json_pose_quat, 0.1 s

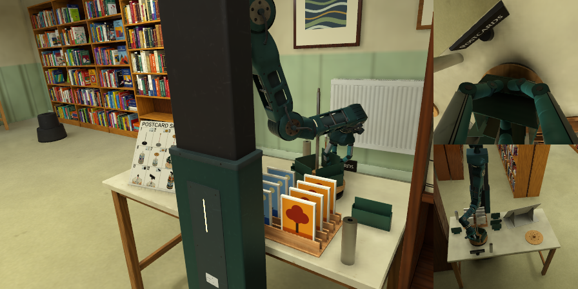R 468 -99 830, 8 23 -97, -83 -52 -19, 17, tips 0 -14 149, 11 6 150, -20 12 153. Base. Camera -695 -528 1333, 70 63 -32, 64 -76 -8
{"arm": {"position": [0.468, -0.099, 0.830], "rotation": [0.120, -0.872, 0.475, 0.021], "gripper": 0.017, "thumb": [0.000, -0.014, 0.149], "index": [0.011, 0.006, 0.150], "middle": [-0.020, 0.012, 0.153]}, "base": [0.000, 0.000, 0.000]}

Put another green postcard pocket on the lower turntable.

{"arm": {"position": [0.469, -0.101, 0.829], "rotation": [0.114, -0.873, 0.472, 0.046], "gripper": 0.002, "thumb": [0.000, -0.007, 0.146], "index": [-0.002, -0.001, 0.142], "middle": [0.000, -0.001, 0.142]}, "base": [0.000, 0.000, 0.001]}
